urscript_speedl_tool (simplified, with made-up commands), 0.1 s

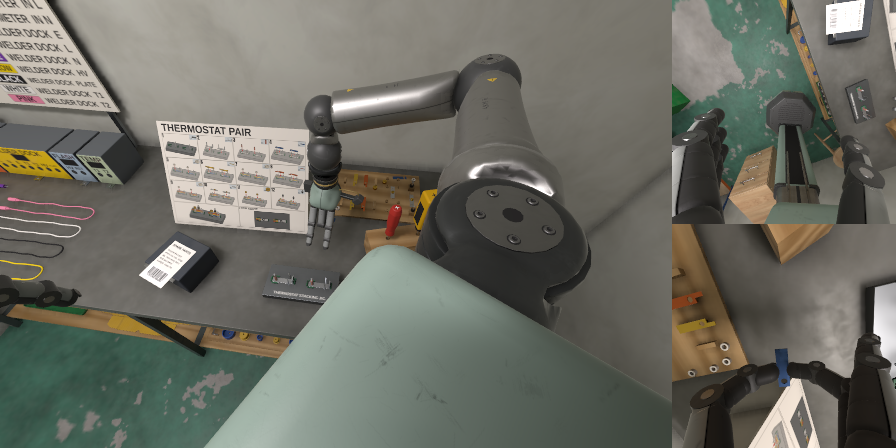R -23 596 481, 1 100 2, -29 2 -96, 7, tips 0 -14 129, 23 89 140, 0 10 131, -23 91 139. L -335 270 55, 0 100 0, 62 0 79, 126, tips 0 76 145, 23 -74 147, 0 -74 147, -23 -74 147. Base. Head -52 52. Camera 674, 0 79 61, 100 0 0

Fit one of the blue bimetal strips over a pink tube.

right: speedl(in_tool([-0.163, 0.245, -0.003, 0.02, -0.01, -0.40]), a=5)
right: rq_move(255)
right: set_thumb([0.000, 0.000, 0.000])
right: set_index([0.000, 0.000, 0.000])
right: set_middle([0.000, 0.000, 0.000])
right: set_ring([0.000, 0.000, 0.000])
left: speedl(in_tool([0.000, 0.000, 0.000, 0.00, 0.00, 0.00]), a=5)
left: rq_move(0)
left: set_thumb([0.000, 0.000, 0.000])
left: set_index([0.000, 0.000, 0.000])
left: set_middle([0.000, 0.000, 0.000])
left: set_ring([0.000, 0.000, 0.000])
set_base([0.000, 0.000, 0.00])
set_head([0.00, 0.00])
